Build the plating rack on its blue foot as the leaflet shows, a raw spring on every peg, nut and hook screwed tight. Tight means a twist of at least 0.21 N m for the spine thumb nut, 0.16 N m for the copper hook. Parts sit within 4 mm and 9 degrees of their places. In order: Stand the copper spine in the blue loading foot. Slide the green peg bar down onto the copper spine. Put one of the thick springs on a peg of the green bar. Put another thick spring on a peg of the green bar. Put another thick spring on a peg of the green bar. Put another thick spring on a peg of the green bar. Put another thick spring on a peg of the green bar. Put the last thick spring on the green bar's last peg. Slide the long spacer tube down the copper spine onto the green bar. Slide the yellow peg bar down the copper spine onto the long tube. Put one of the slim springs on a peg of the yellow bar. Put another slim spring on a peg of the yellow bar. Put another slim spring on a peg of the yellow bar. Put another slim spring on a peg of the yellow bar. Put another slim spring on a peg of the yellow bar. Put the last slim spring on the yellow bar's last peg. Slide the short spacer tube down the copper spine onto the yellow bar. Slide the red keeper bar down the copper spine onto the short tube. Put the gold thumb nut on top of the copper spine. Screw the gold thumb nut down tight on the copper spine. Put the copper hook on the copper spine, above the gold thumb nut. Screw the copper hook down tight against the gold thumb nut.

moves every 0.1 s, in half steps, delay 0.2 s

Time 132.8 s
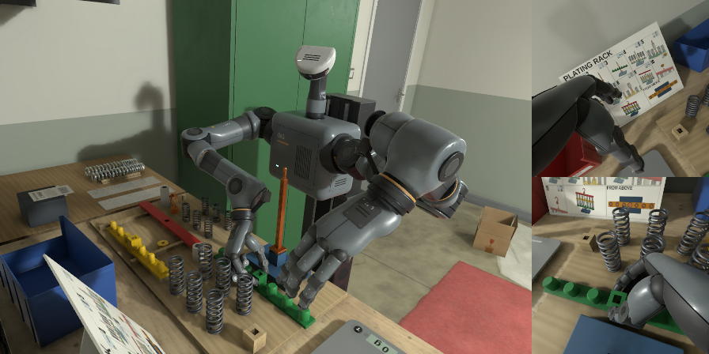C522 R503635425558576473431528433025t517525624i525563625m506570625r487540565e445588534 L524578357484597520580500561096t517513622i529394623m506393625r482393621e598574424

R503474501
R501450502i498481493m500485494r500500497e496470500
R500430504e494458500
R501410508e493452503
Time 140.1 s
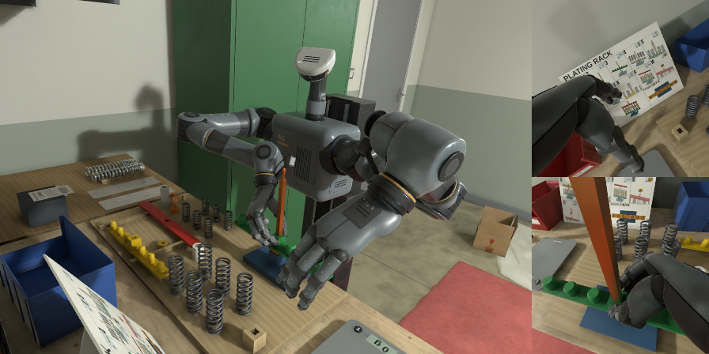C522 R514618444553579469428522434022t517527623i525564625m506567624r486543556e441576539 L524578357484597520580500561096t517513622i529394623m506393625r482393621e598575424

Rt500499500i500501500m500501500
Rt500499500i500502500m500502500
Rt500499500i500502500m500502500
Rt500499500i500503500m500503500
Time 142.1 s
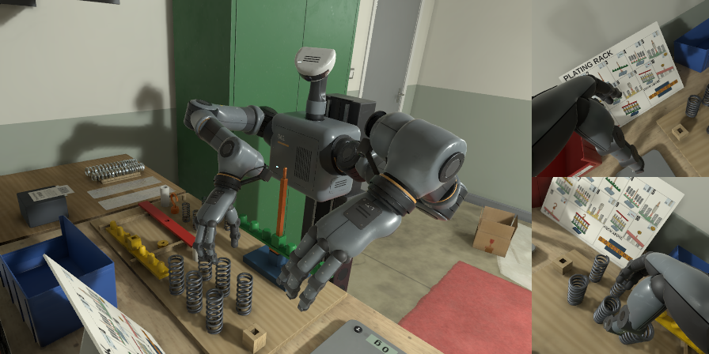C522 R483613418517598489439501420059t516509623i527584624m506584625r487540566e451563528 L524578357484597520579500561096t517513622i529394623m506393625r482393621e598575424

R501500502
R501510497t500506500i499494500m500495500
R501528497
R500542500m500495500
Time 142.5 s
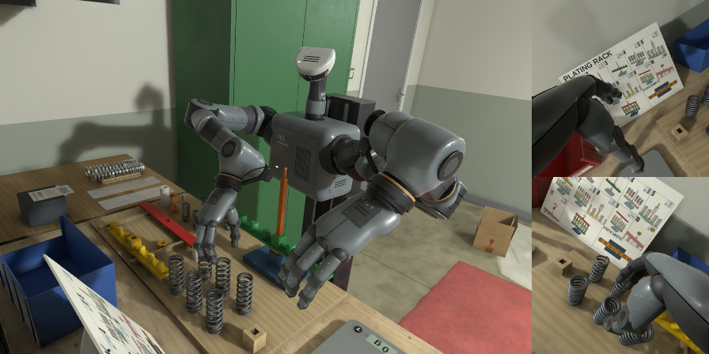C522 R483613418516598488439500421058t516509623i527584624m506584625r487540566e451562527 L524578357484597520580500561096t517513622i529394623m506393625r482393621e598575424

R501544502t500504500i500495500m500495500
R501532502497500499500t500504500i500495500m500495500
R501514502m500495500
Rt500504500i500496500m500495500
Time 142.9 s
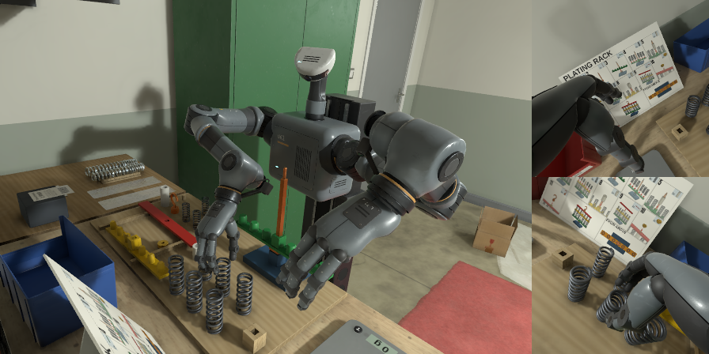C522 R483622418516598488439500421045t517516623i526577624m506577625r487540567e451566527 L524578357484597520580500561096t517513622i529394623m506393625r482393621e598575424

Rt500504500i500496500m500495500
Rt500504500i500496500m500495500
Rt500504500i500496500m500495500
Rt500504500i500496500m500495500
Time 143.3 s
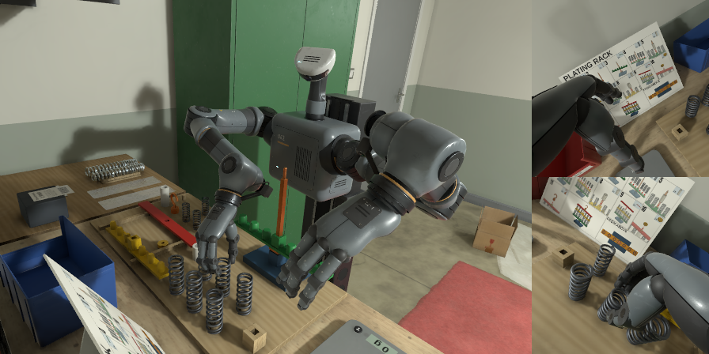C522 R483623418517598487439500421036t517520623i526572624m506572625r487540566e450568527 L524578357484597520580500561096t517513622i529394623m506393625r482393621e598575424

R500500500t500499500i500496500m500500499
Rt500503499i500499500m500498499
Rt501511498i500497499m500495498r500500498
Rt502517497i500495499m500492498r500500497
Rt501513498i500496499m500494498
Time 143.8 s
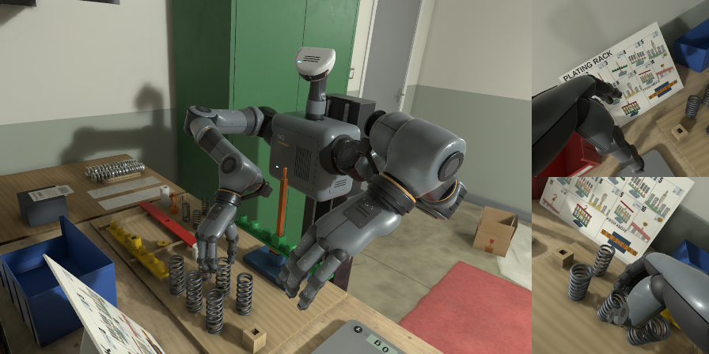C522 R483623418517598487439500421032t516521624i525568625m506569624r487540566e450568527 L524578357484597520580500561096t517513622i529394623m506393625r482393621e598575424

R500498500t501513498i500494499m500493498r500500497
R500488500r500500497
R500474500t501513497
R504452505m500492498r500500497
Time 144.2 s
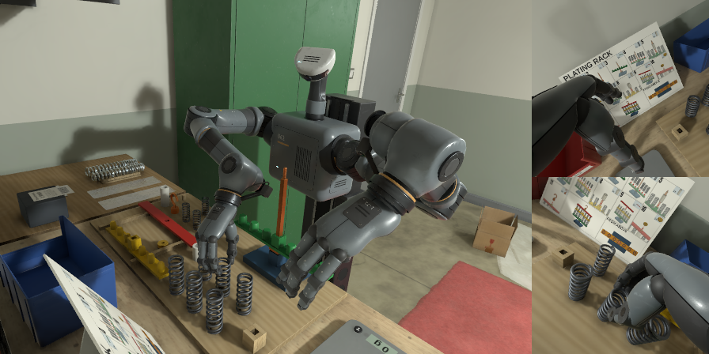C522 R483623418517598487439500421029t517523623i526569624m506568624r487540563e451568527 L524578357484597520580500561096t517513622i529394623m506393625r482393621e598575424

R509434511t501514497e501462508
R523426530t501515496i499492498m500491497r500501497e496454517
R537426550t501517496m500490497e491456525
R544430560r500501498e490458528
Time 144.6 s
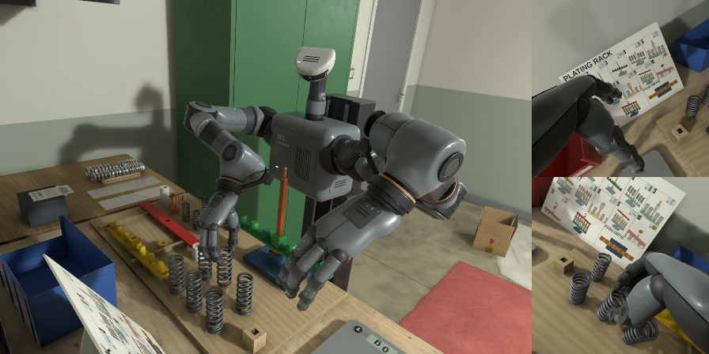C522 R484613419517598487439500421029t517523623i526569625m506568625r487541560e450563528 L524578357484597520580500561096t517513622i529394623m506393625r482393621e598575424

R545436564r500501498
R551446568t502517496i499492498
R556460574
R558474578e495472526
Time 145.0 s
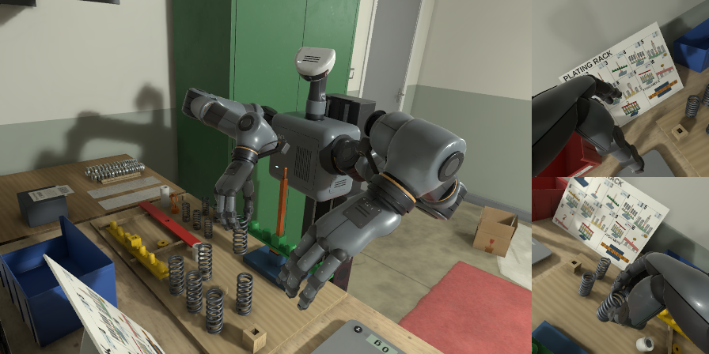C522 R492598431517598486439499421028t516524623i526569624m506568625r487542557e448554534 L524578357484597520580500561096t517513622i529394623m506393625r482393621e598575424

R554490575503500501500
R543508558
R528522536
R510518515
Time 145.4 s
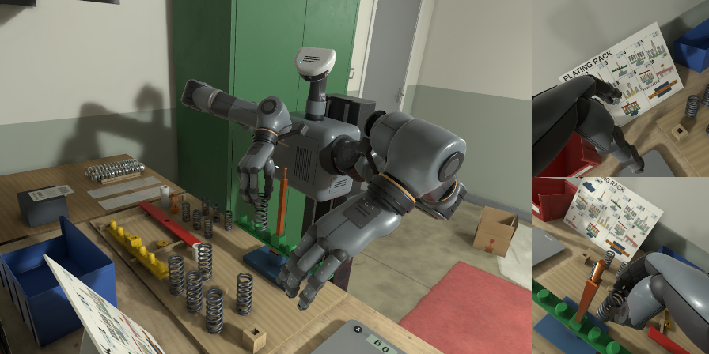C522 R504592447516598486439499421028t517524623i525569624m506568625r486542556e447548540 L524578357484597520580500561096t517513622i529394623m506393625r482393621e598575424

hold
hold
hold
R503508501501498502500
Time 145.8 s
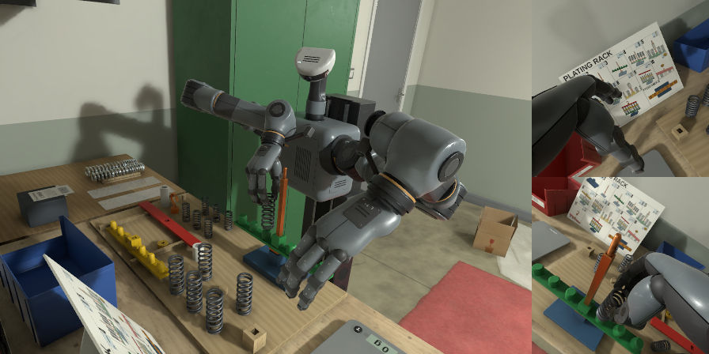C522 R507595452516598487439500421028t517524623i525569624m506568625r486542556e446549540 L524578357484597520580500561096t517513622i529394623m506393625r482393621e598575424

R503518501504498505500
R503526501
R503530501
R501532502
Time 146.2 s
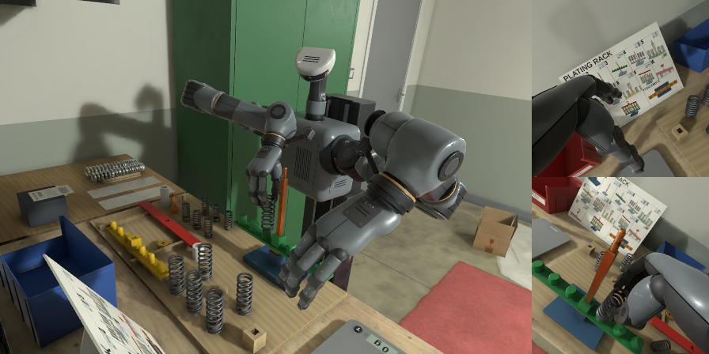C522 R508597452515598489440500420028t517524623i525569624m506568625r486542556e447549539 L524578357484597520580500561096t517513622i529394623m506393625r482393621e598575424

R500528500
R500518500
hold
hold
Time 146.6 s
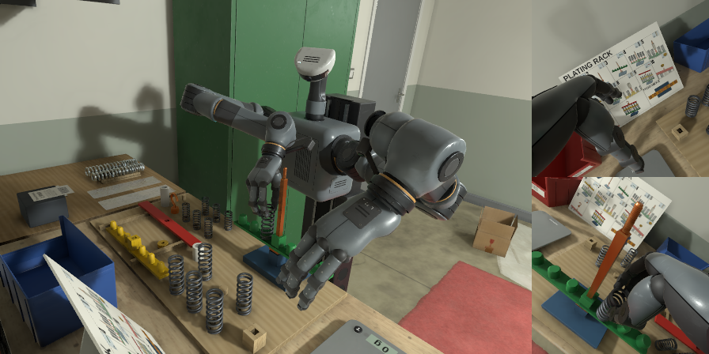C522 R508604452514598489440500420028t517524623i525569624m506568625r486542556e446552538 L524578357484597520580500561096t517513622i529394623m506393625r482393621e598575424

hold
R500502500t501513497i500494498m500493497
R502502499t500504499i500498499m500497499 L502500499
Rt500499500i500501500m500501500 L502500499
Rt500499500i500502500
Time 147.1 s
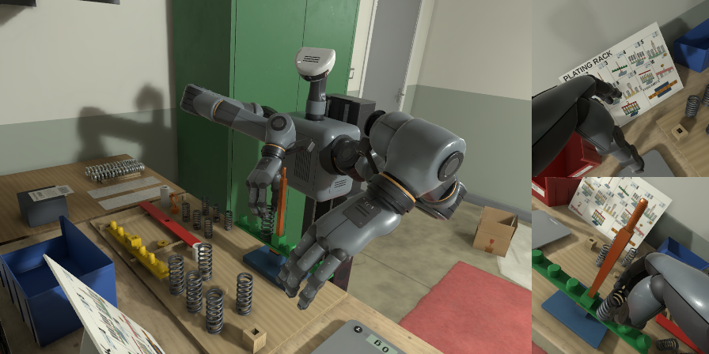C522 R508604452514598489440500420028t516523623i525568624m506568625r486542556e446552538 L524578357484597520580500561096t517513622i529394623m506393625r482393621e598575424

R500502500t500499500i500502500m500502500
R500496500t500498500i500503500m500503500
R499468498t500495500i501506501m500507500r500499502e504480505
R492444490t501490500i501511501m500513500r500499505e507470508
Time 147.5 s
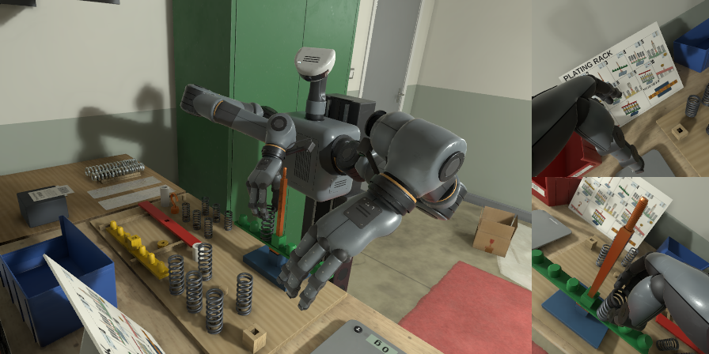C522 R508605452514598489440500420032t516521623i526570624m506570625r486542556e446553538 L524578357484597520580500561096t517513622i529394623m506393625r482393621e598575424

R470452465502500504500t501489500i501511500m500513500r500499505
R448474437504500505500i501508500m500508500r500499506 L500500500
R435494421507500506500r500499505
R434506417505500507500t500499500r500499505
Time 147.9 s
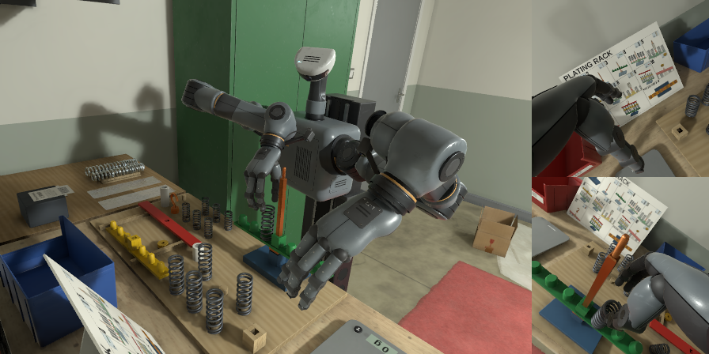C522 R505596448513599490440500420052t517513624i527581625m506582625r487541560e448548538 L524577358484597520580500561096t517513622i529394623m506393625r482393621e598575424

R435516419503500507500r500500503e522512465
R436526422503502507500e526514463
R439534423503502507500
R439542425503500507500
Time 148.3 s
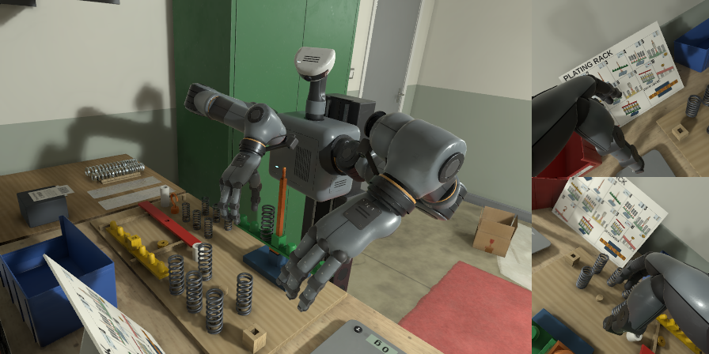C522 R491597431508599495440501420059t517509623i527584625m506584625r487540566e452551532 L524578357484597520579500561096t517513622i529394623m506393625r482393621e598575424

R440552427503500507500
R444554430503500507500
R452550440502500506500
R461540451502500506500
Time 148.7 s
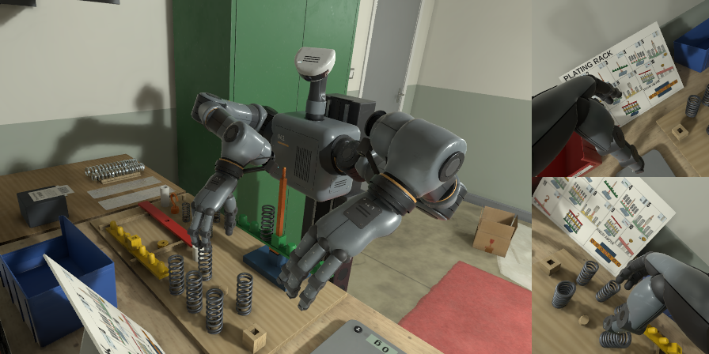C522 R478606414503600499439501421059t517509624i527584625m506584625r487540567e459558522 L524578357484597520579500561096t517513622i529394623m506393625r482393621e598575424

R478524472
hold
hold
hold
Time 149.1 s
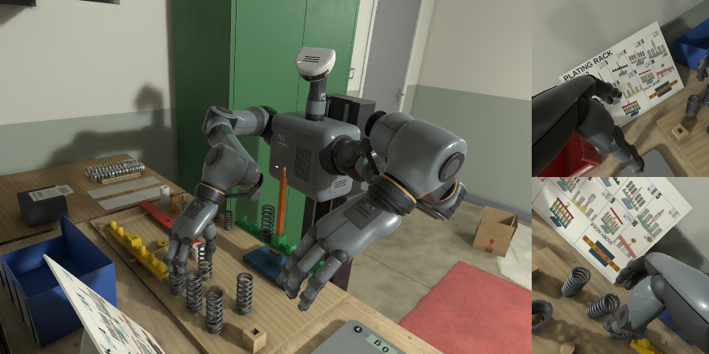C522 R469614404500600502439501420059t517509624i527584625m506584625r487540567e468565514 L524578357484597520580500561096t517513622i529394623m506393625r482393621e598575424

R500518500t500503500i500498500m500497500e500500500
R499534498t500505500i500496500m500495500
R499540498t500505500i500496500m500495500
R498538501t500505500i500496500m500494500
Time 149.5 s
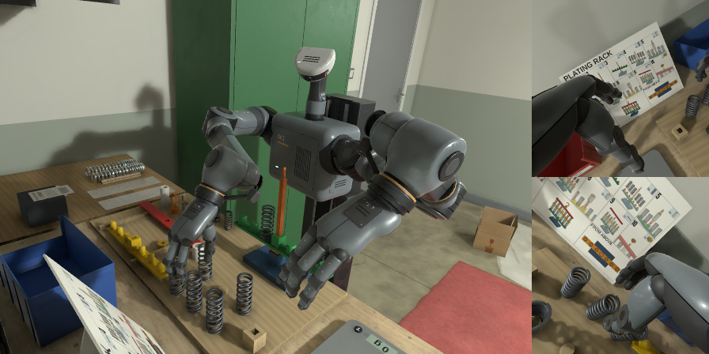C522 R469615404500600501439500421058t517509624i527584625m506584625r487540567e468565514 L524578357484597520580500561096t517513622i529394623m506393625r482393621e598575424

R501522502t500504500i500495500m500494500
R500506500498500501500t500504500i500495500m500494500
R500500500t500504500i499495500m500494500
Rt500504500i499494500m500494500
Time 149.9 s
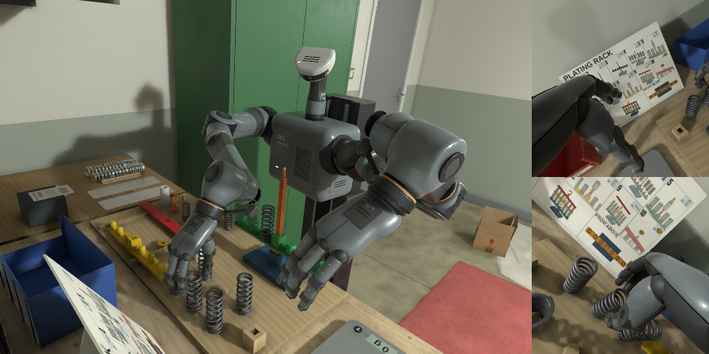C522 R469623404500600501439500420046t517515624i526579625m506577625r487540567e467568514 L524578357484597520580500561096t517513622i529394623m506393625r482393621e598575424

Rt500504500i499494500m500494500
Rt500504500i499494500m500494500
Rt500504500i499494500m500494500
Rt500499500i499494500m500499499
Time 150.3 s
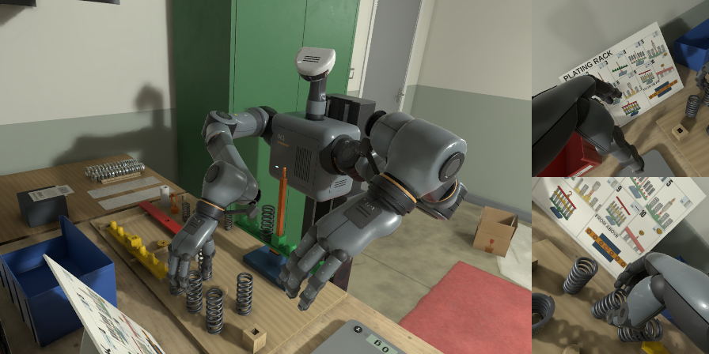C522 R469623404499600500439500420034t517520624i526572625m506569625r487540567e467568514 L524578357484597520580500561096t517513622i529394623m506393625r482393621e598575424

hold
Rt500508499i500497499m500495498r500500499
R500498500t501516497i500495498m500492498r500500497
R500488500t501515497i500496498m500493498
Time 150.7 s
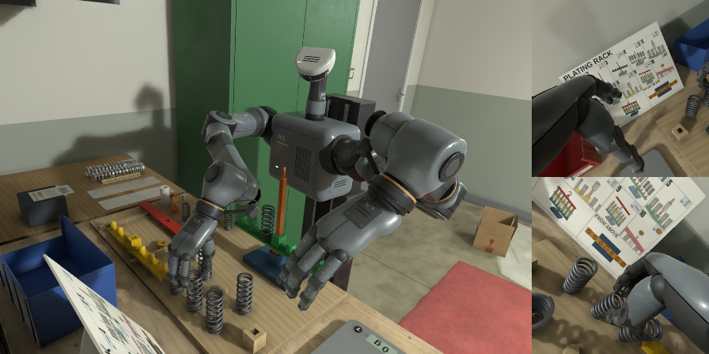C522 R469623404500600500439500421032t517519624i525566625m506567625r487540567e467568514 L524578357484597520580500561096t517513622i529394623m506393625r482393621e598575424

R501472502t501515497i500494498m500493497r500500497
R499450507m500492497r500500497
R498432516500502500500t501513497r500500497
R493422542500506500500t501515497i499493498r500500497e467450531
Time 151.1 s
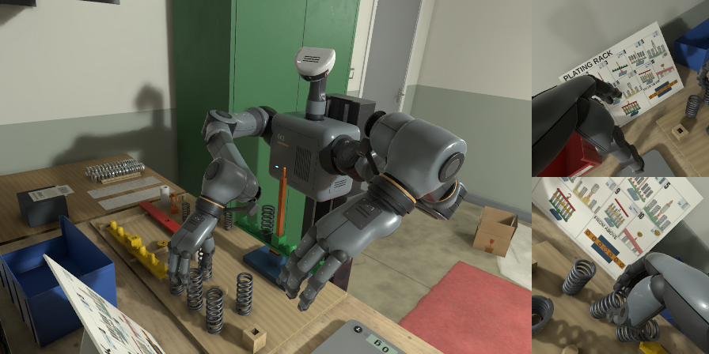C522 R469620404500600500439500421029t517521623i525567625m506566625r487540564e467567514 L524578357484597520580500561096t517513622i529394623m506393625r482393621e598575424

R491424564500508500500t501517496i499492498m500491497r500500497e451442550
R497428577500510500500t501519496i499491498m500490497
R508436583502512499500r500501498
R527450586502512499500m500490496r500501498
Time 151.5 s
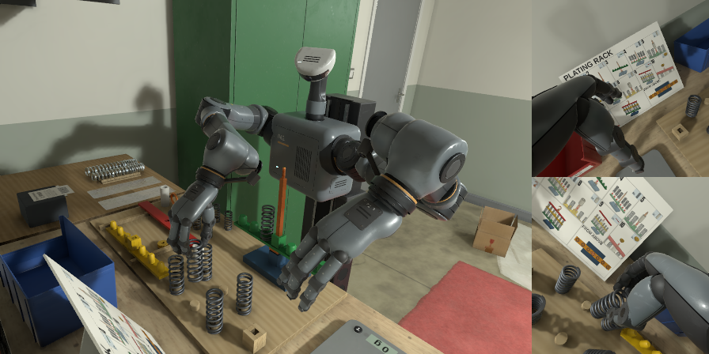C522 R468605412499600499436499423028t517521623i525566624m506566625r487540560e460557521 L524578357484597520580500561096t517513622i529394623m506393625r482393621e598575424

R544462586502512499500
R558478584502512499500e484464541
R565490581502510499500r500501499
R571496579502510499500
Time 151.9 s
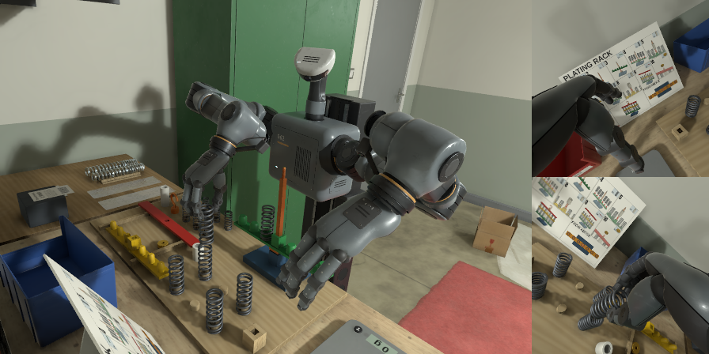C522 R472593430499600499430499429028t517522624i525566625m506566625r487541557e451549533 L524578357484597520580500561096t517513622i529394623m506393625r482393621e598575424

R572500576502510499500
R572500576502510499500e505478511
R569500574502510499500e509476507
R553514556504508498500e507488501
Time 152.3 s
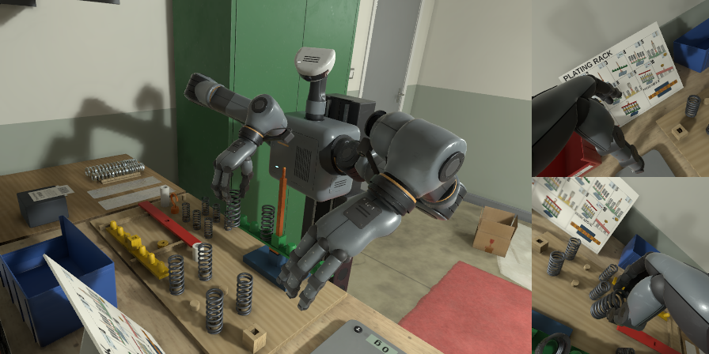C522 R487592448500600498424499434028t517521624i525566625m506566625r486542556e450544539 L524578357484597520580500561096t517513622i529394623m506393625r482393621e598575424

R533524534
R515518516502502499500
hold
hold
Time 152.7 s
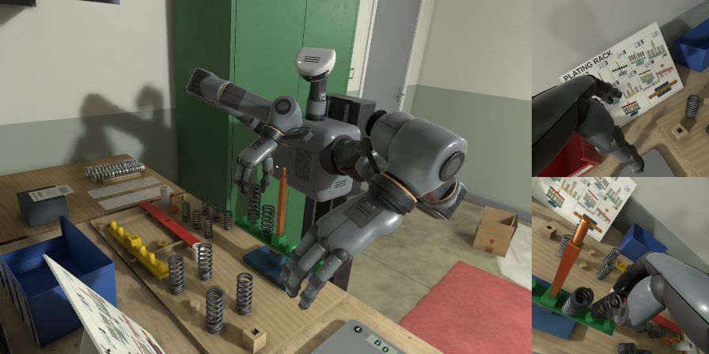C522 R499595460500600499421499439028t517521624i525566625m506566625r486542556e451541540 L524577357484597520580500561096t517513622i529394623m506393625r482393621e598575424

hold
R502510499503500501500
R502520499506500504500
R501526497
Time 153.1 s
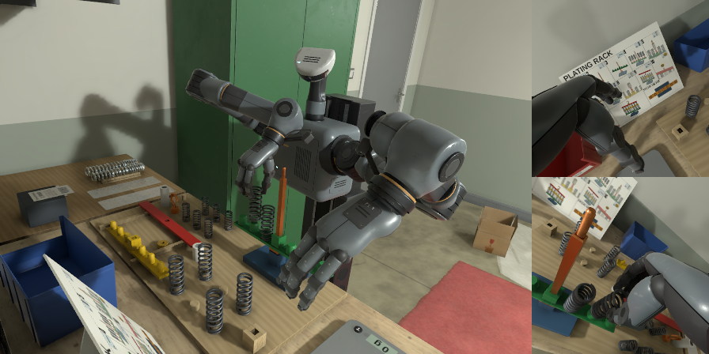C522 R499595461500600499421500439028t517521624i525566625m506566625r486542556e451541540 L524578357484597520580500561096t517513622i529394623m506393625r482393621e598575424

R501530497
R500532500502498499500
R498528501500496500500
R498518501
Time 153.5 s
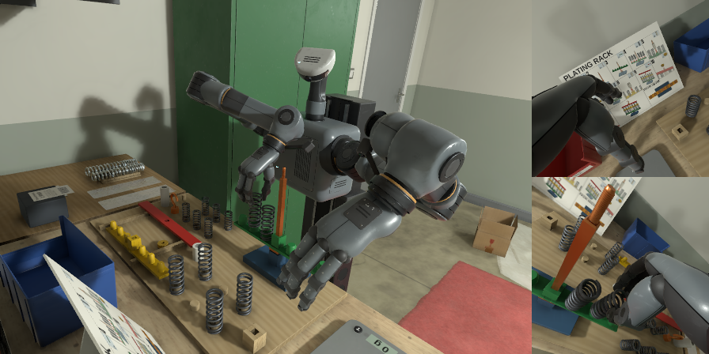C522 R499601460498600502421500439028t517521624i525566625m506566625r486542556e452543537 L524578357484597520580500561096t517513622i529394623m506393625r482393621e598575424

R500506500
hold
hold
Rt501510498i500496499m500495498
R500500500t499500500i500499500m500499500
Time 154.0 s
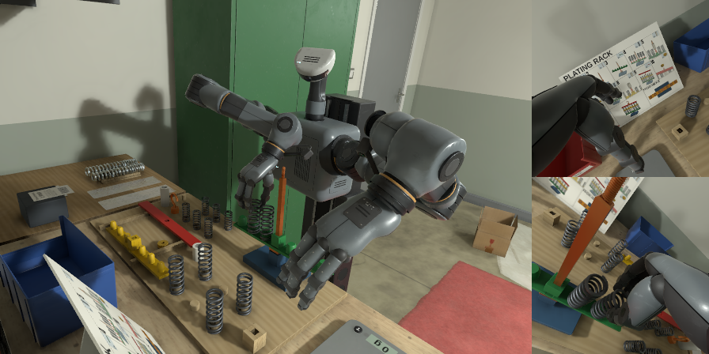C522 R499605460498600502422500438028t517521624i525566625m506566625r486542556e451545536 L524578357484597520580500561096t517513622i529394623m506393625r482393621e598575424

Rt500499500i500501500m500501500
R500502500t500499500i500502500m500502500
R500500500t500499500i500503500m500502500
R500494500t500498500i500503500m500503500
R500470500t501492500i501510500m500511500r500499504
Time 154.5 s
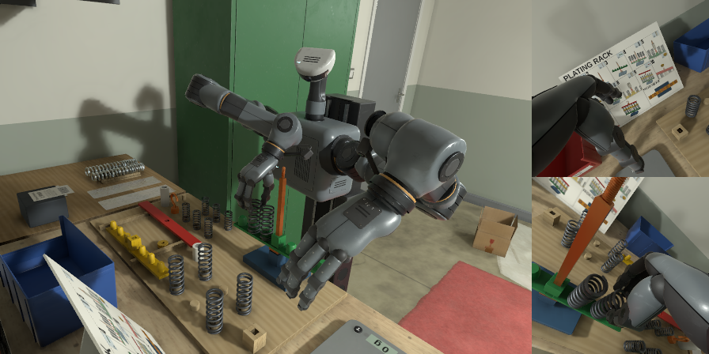C522 R499605460498600502422500438032t516519624i525567625m506568625r486542556e451545536 L524578357484597520580500561096t517513622i529394623m506393625r482393621e598575424

R496448495t501488500i501514500m500515500r500499505
R475450476t500491500i501513500r500499505
R453464452t500496500r500499506e502492504
R438484437499500498500r500499505
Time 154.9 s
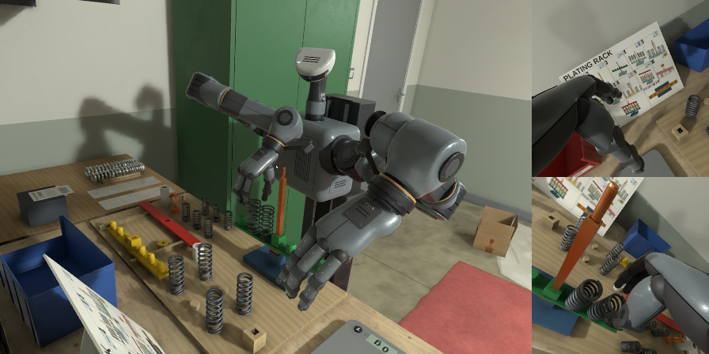C522 R498599460498600502422500438048t517513624i526577625m506578625r487541560e451543538 L524578357484597520580500561096t517513622i529394623m506393625r482393621e598575424

R431500431
R432518433497502499500r500500502
R435536436
R444554443e502532478
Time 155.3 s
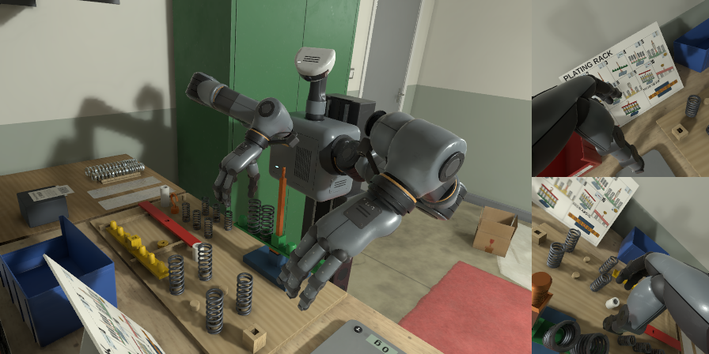C522 R486595447499600502422501438059t517508624i527584625m506584625r487540566e451544537 L524578357484597520580500561096t517513622i529394623m506393625r482393621e598575424

R453570452e502534478
R464570465497502499500
R475562476
R487538488
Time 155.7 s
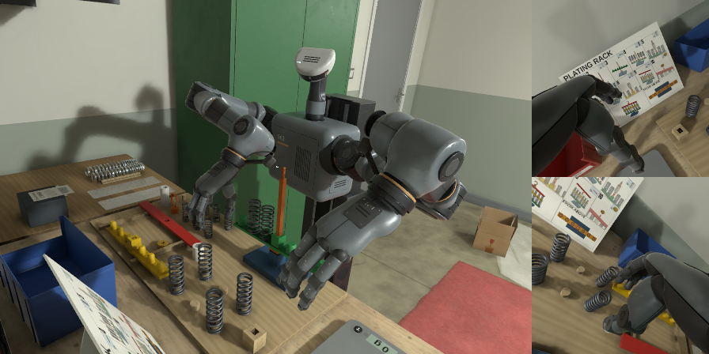C522 R474605434499600502421501438059t517508624i527584625m506584625r487540567e452551532 L524578357484597520580500561096t517513622i529394623m506393625r482393621e598575424

hold
hold
hold
R502518499t500502500i500498500m500497500
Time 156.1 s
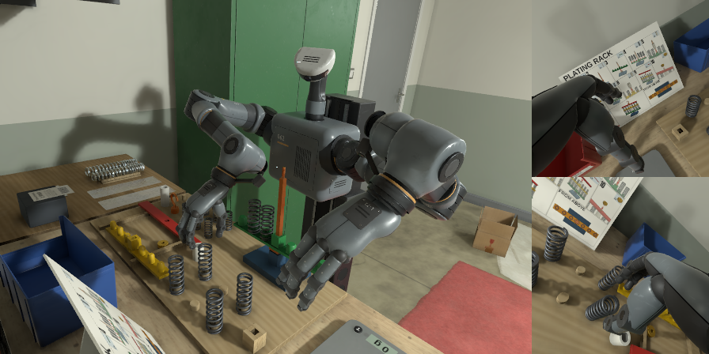C522 R470614431500600501421501439059t517508624i527584625m506584625r487540567e451556530 L524578357484597520580500561096t517513622i529394623m506393625r482393621e598575424

R502534499498498501500t500505500i500496500m500495500
R501540502i500496500m500495500
R501534502t500504500i500496500m500495500
R503522501t500504500i500495500m500494500
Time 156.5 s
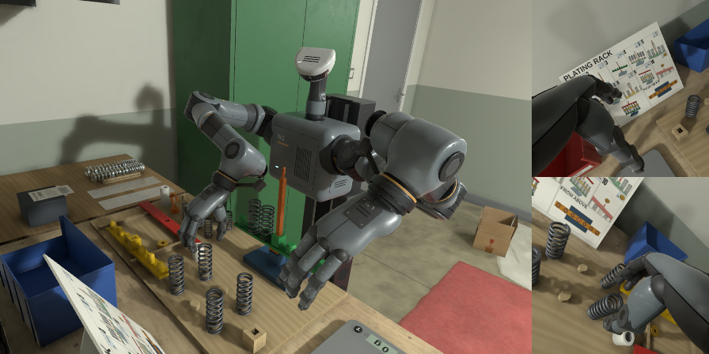C522 R471617431500600500421500439056t517510624i527583625m506582625r487540567e451558529 L524578357484597520580500561096t517513622i529394623m506393625r482393621e598575424

Rt500504500i500495500m500494500
R500500500t500504500i499495500m500494500
Rt500504500i499494500m500494500
Rt500504500i499494500m500494500
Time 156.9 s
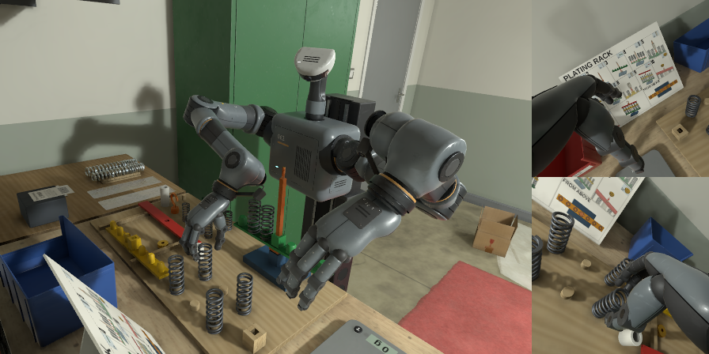C522 R471622431500600500421500438044t517515624i526577625m506575625r487540567e451560529 L524578357484597520580500561096t517513622i529394623m506393625r482393621e598575424

Rt500504500i499494500m500494500
Rt500505500i499494500m500494500
Rt499500500i499494500m500499500
Ri499494500m500500499
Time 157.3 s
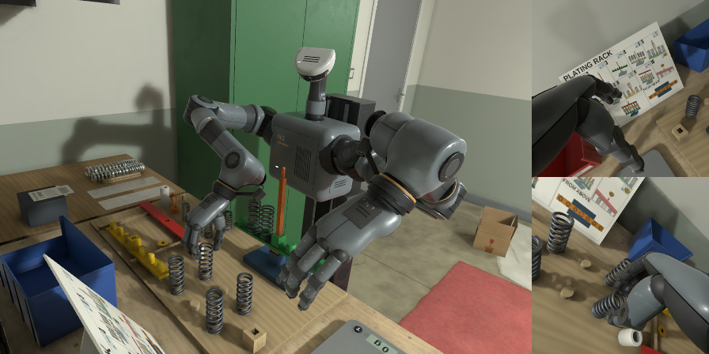C522 R471622431500600500421500438033t517519624i526570625m506568625r487540567e451560529 L524578357484597520580500561096t517513622i529394623m506393625r482393621e598575424

Rt500506499i500497499m500496498
R500498500t501514498i500496499m500493498r500500497
R500488500t502515497i500496498m500493498
R501474502t502516497i500494498m500492498r500500497e502484504
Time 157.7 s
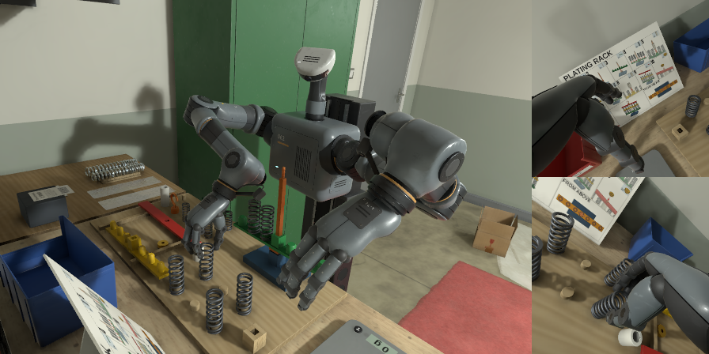C522 R471622431500600500421500438031t516519624i525565625m506567625r487540567e451560529 L524578357484597520580500561096t517513622i529394623m506393625r482393621e598575424

R502454510m500492497r500500497e500470511
R503438524500504500500t501514497r500500497
R505440554499508498500t501516497i499492498m500491497r500500497
R508450583499512498500t501518496m500490497r500500497
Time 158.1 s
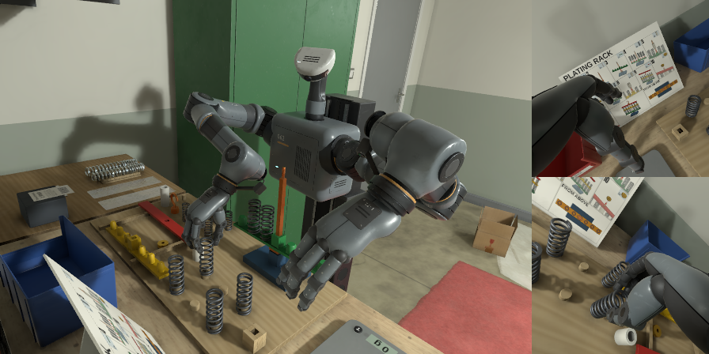C522 R471617432500600500421500438029t517521624i525566625m506566625r487540563e451557530 L524578357484597520580500561096t517513622i529394623m506393625r482393621e598575424

R509458596499514498500t502520495i499491497m500489496
R512458599502514499500r500501497e478466563
R521456595502516499500e488462555
R535456587502516499500e496466543
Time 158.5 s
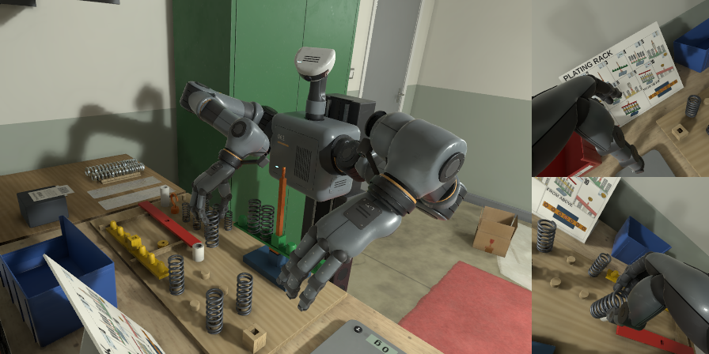C522 R472606447501600498416500445028t517521624i525566625m506566625r487540559e445550541 L524578357484597520580500561096t517513622i529394623m506393625r482393621e598575424

R558460567502516499500r500501499e509466518
R572466550501516497500
R564486530502512499500
R545508514502506499500
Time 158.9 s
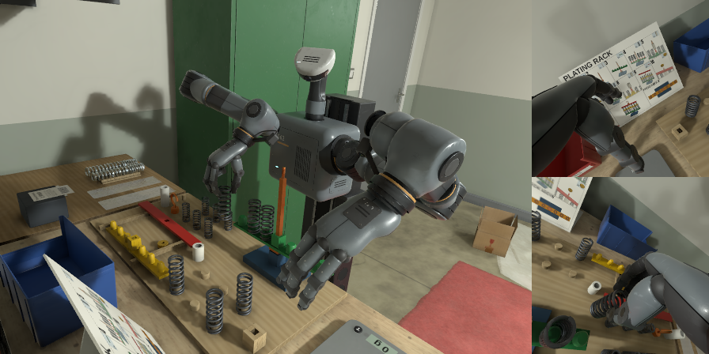C522 R480597466501600498411500455028t517522624i525566624m506566625r487542557e444542550 L524578357484597520580500561096t517513622i529394623m506393625r482393621e598575424

R523512504502502499500
hold
hold
hold
